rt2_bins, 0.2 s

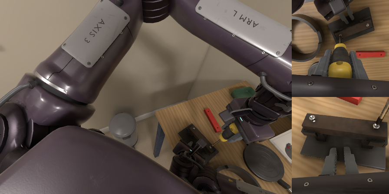R 386 -15 884, 73 -6 -68, -9 -100 -1, 13. L 405 -72 1085, 0 0 -100, 73 69 0, 33. Base. Camera 112 43 1506, 48 36 -81, 60 -80 0

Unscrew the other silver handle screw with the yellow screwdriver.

0 128 128 128 128 128 128 224 128 129 129 128 128 48 254 128 128 128
